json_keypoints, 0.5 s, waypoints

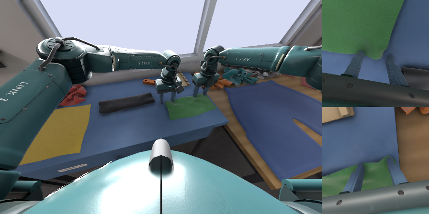R 552 -214 814, 0 0 -100, 26 -96 0, 48. L 503 -32 814, 0 1 -100, -25 97 0, 48. Base. Head 0 49. Camera 107 0 1210, 66 0 -75, 0 -100 0
{"right": {"points": [551.7, -214.3, 934.3, 543.1, -180.9, 814.4, 561.0, -246.8, 814.2]}, "left": {"points": [502.5, -33.2, 933.8, 494.4, 0.3, 813.9, 511.4, -65.3, 813.6]}, "base": [0.0, 0.0, 0.000], "head": [0.002, 0.851]}

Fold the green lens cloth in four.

{"right": {"points": [546.5, -209.4, 969.3, 538.1, -175.9, 849.4, 556.0, -241.9, 849.2]}, "left": {"points": [482.6, -13.5, 973.8, 471.0, 19.1, 854.0, 494.7, -44.2, 853.5]}, "base": [0.0, 0.3, 0.001]}
